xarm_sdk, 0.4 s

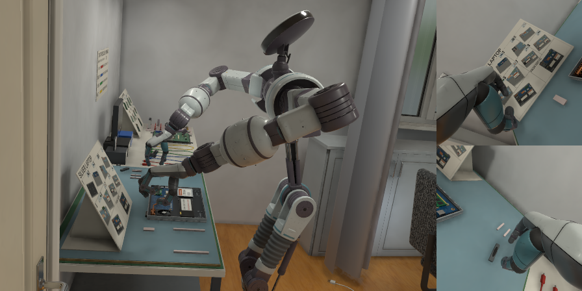R 563 -264 77, 0 -1 -100, 96 27 0, 25, tips 21 27 153, 22 89 155, 9 55 93. L 559 456 168, 37 17 -91, -90 33 -30, 16, tips 24 -32 133, 26 -84 135, 9 -54 93. Base. Camera 535 1868 751, -13 -96 -25, -99 10 11
right.set_servo_cartesian([562.9, -264.1, 77.4, -179.9, 0.6, 105.5])
right.set_gripper_position(180)
right.move_thumb(21.3, 26.5, 153.1)
right.move_index(22.0, 89.4, 155.0)
right.move_middle(8.5, 54.8, 93.2)
left.set_servo_cartesian([559.1, 455.5, 167.5, -162.0, 16.0, -105.2])
left.set_gripper_position(118)
left.move_thumb(23.9, -32.2, 133.2)
left.move_index(25.6, -83.9, 135.2)
left.move_middle(8.8, -54.2, 93.2)
base.move(0.0, 0.0, 0.0)

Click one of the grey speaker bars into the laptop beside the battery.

right.set_servo_cartesian([556.9, -241.8, 41.8, -180.0, 0.6, 105.0])
right.move_thumb(21.6, 26.5, 153.6)
right.move_index(21.8, 89.5, 155.0)
right.move_middle(8.5, 54.8, 93.4)
left.set_servo_cartesian([559.3, 455.6, 167.4, -162.0, 16.0, -105.3])
left.set_gripper_position(122)
left.move_thumb(23.9, -32.1, 133.2)
left.move_middle(8.8, -54.3, 92.9)
base.move(0.2, 0.0, 0.0)
